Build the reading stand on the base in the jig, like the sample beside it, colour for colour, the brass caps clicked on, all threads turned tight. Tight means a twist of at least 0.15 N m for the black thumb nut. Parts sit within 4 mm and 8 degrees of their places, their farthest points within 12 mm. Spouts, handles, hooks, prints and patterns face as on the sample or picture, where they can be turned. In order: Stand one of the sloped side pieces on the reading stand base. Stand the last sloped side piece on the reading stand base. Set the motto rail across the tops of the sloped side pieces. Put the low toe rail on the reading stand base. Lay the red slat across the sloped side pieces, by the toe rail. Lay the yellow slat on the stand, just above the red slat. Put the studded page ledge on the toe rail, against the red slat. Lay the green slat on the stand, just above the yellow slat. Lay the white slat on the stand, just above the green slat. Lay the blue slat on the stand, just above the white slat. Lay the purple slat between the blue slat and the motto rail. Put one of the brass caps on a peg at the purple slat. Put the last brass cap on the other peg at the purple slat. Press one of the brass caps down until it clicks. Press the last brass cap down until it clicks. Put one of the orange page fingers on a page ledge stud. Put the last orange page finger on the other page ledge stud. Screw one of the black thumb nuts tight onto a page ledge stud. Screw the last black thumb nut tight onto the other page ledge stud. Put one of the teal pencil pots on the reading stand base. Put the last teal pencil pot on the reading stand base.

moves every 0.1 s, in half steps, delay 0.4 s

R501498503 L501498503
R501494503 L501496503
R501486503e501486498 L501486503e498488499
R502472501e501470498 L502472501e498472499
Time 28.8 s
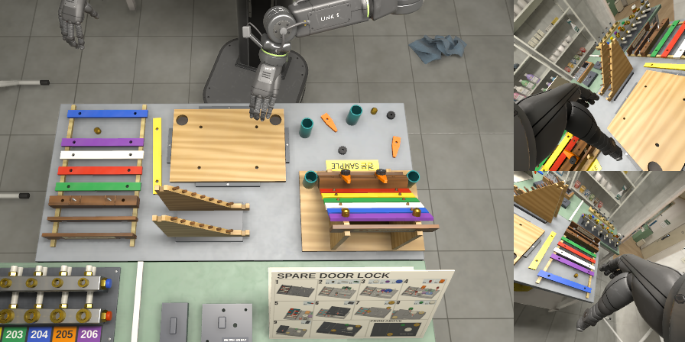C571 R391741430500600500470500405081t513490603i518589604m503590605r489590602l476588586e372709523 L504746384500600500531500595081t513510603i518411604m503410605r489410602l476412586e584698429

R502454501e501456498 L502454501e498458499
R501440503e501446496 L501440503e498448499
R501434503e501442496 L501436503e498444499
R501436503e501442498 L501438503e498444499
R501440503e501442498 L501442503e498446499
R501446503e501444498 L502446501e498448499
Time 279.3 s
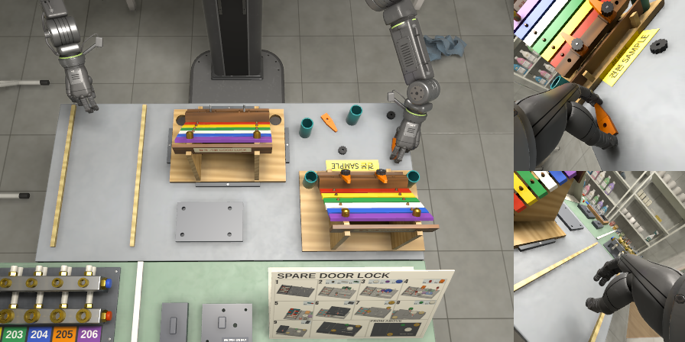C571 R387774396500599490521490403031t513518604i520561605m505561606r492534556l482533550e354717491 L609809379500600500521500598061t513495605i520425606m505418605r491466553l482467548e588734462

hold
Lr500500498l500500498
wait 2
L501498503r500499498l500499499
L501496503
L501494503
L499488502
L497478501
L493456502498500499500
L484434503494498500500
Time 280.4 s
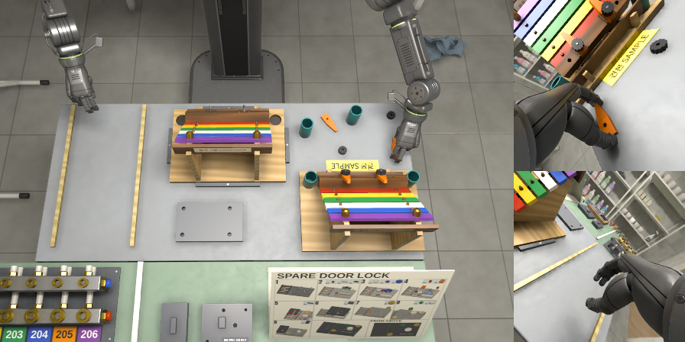C571 R388774396500599490521490403031t513518604i520561605m505561606r492534556l482533550e354717491 L609809379500600500521500598060t513495605i520427606m505419605r492466548l482466543e588734462

L460414508487496500500
L431404514479496500500t499490500i499501500r500499500l500499500
L399410521475494500500
L375422525470494503500
L355436528469494505500
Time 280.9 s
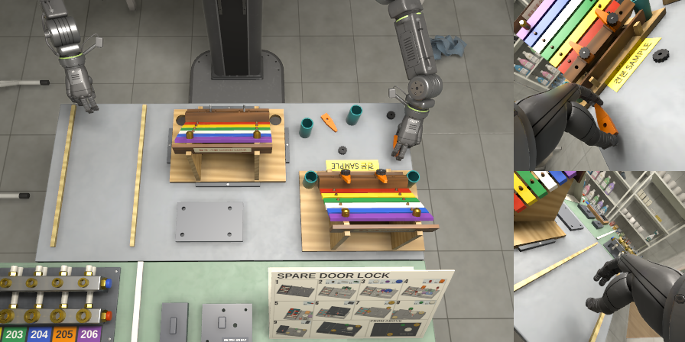C571 R388774396500599490522490403031t513518604i520561605m505561606r492534556l482533550e354717491 L607800379501600498520502598060t513495605i520427606m505419605r492466547l482466543e594730468

L346448529467496506500
L344456530467496506500
L349462532467494504500
L363468536467492504500
L377474539472492504500
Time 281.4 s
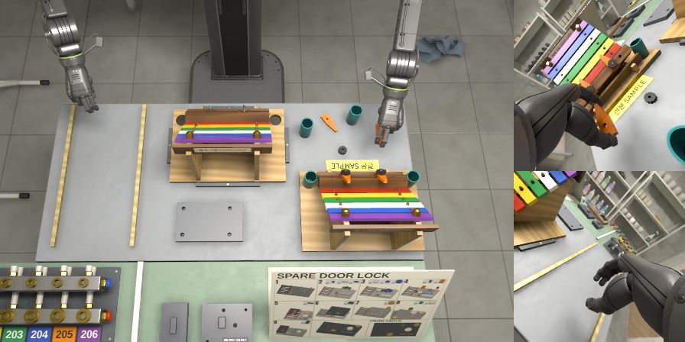C571 R388774396500599490521490403031t513518604i520561605m505561606r492534556l482533550e354717491 L588787382502598482516517597060t513495605i520427606m505419605r492465548l482465543e601722480

L398482537476492503500
L420486533
L447492527491496501500
L469496519496498501500
L486498512
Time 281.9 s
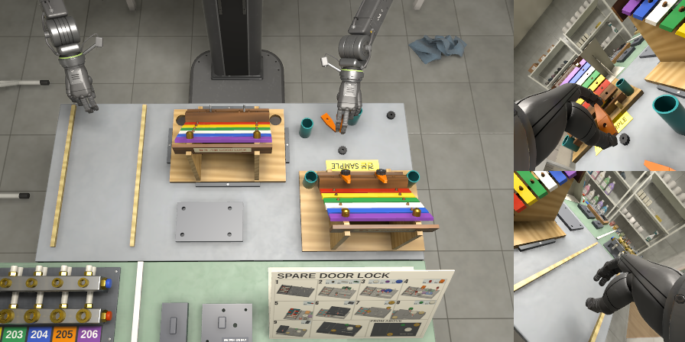C571 R387774396500599490521490403031t513518604i520561605m505561606r492534556l482533550e354717491 L559780387500593462512537592060t513495605i520427606m505419605r492465548l482465543e594737492

hold
hold
hold
hold
hold
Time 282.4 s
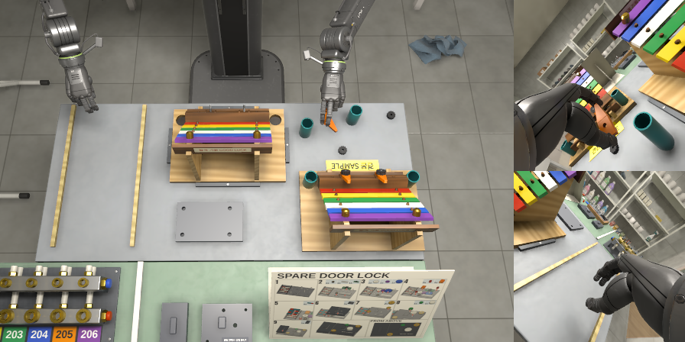C571 R387774396500599490521490403031t513518604i520561605m505561606r492534556l482533550e354717491 L550779391501591457510542590060t513495605i520427606m505419605r492465548l482465543e586746498

hold
L503500503
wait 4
B496500500
B483500500
B468501500
B458501500
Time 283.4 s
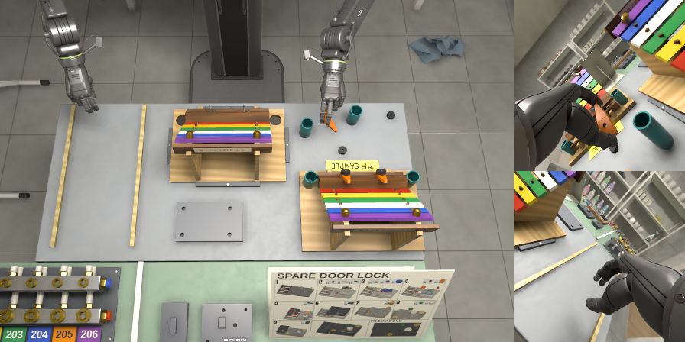C571 R387774396500599490521490403031t513518604i520561605m505561606r492534556l482533550e354717491 L551779391501591458510542590060t513495605i520427606m505419605r492465548l482465543e586746499

B459501500
Lt498490500r500499499 B469500500
B486500500
hold
hold
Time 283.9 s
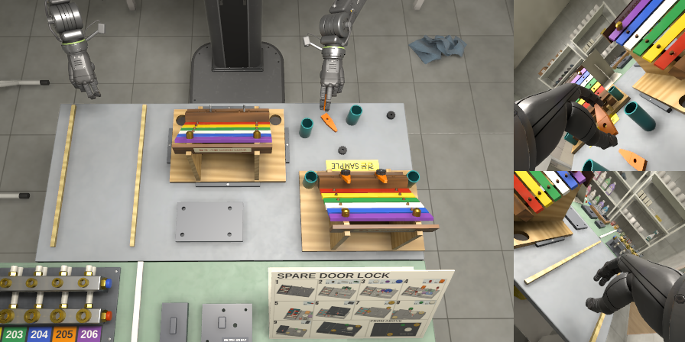C571 R388773413500599489522490403031t513518604i520561605m505561606r492534556l482533550e354716507 L551778409501590457510543590060t513495605i520427606m505419605r492465548l482465543e586746515

hold
Lt501490500
hold
hold
hold
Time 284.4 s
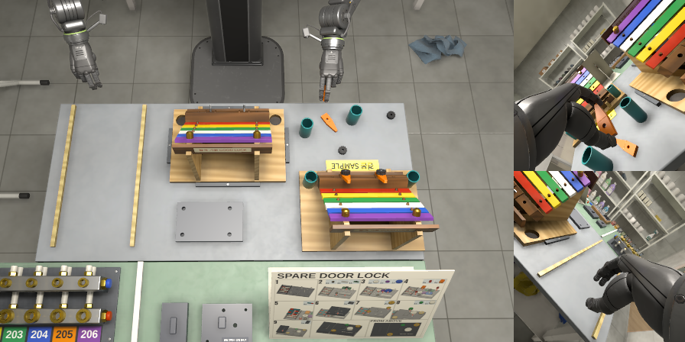C571 R387775414500600490521491403031t513518604i520561605m505561606r492534556l482533550e354717510 L551780409501591458510542590060t511495605i520427606m505418605r492464547l482465543e586746518

hold
hold
hold
hold
hold
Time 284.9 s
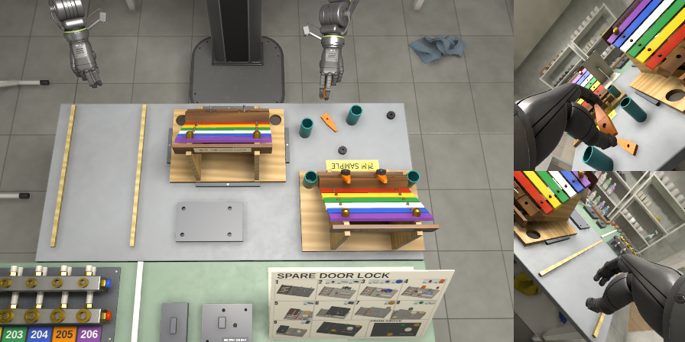C571 R387774415500599490521490403031t513518604i520561605m505561606r492534556l482533550e354717510 L551779411501591457510542590060t512495605i520427606m505419605r492464547l482465543e586746518

hold
hold
R501508503e500510500 L501510503e500510500
R501524503e500526500 L501526503e500526500
R501544503e502546501 L501546503e498544499
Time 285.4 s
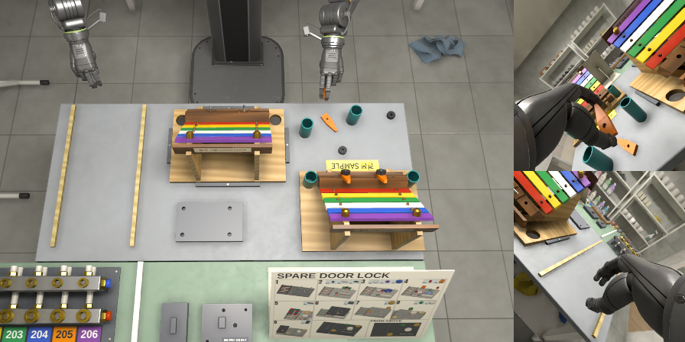C571 R387774415500599490522490403031t513518604i520561605m505561606r492534556l482533550e354717510 L551779411501591457510542590060t512495605i520427606m505419605r492464547l482465543e586746518

R499560502e503560499 L499560502e496556501
R500564500e502564501 L499564502e496560501
R499562502e502562501 L499560502e497560501
R501550503e498552499 L501548503e503554499
Re496536499 L501530503e505540497
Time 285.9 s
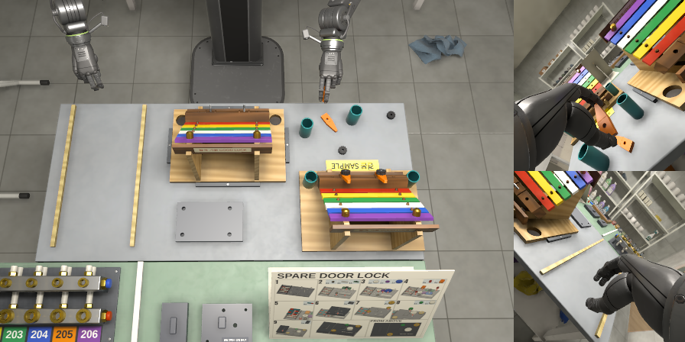C571 R388780415500599490522490403031t513518604i520561605m505561606r492534556l482533550e354723510 L551785411501591458510542590060t512495605i520427606m505419605r492464547l482465543e586751518

R501514503
hold
hold
Lt501489500
hold
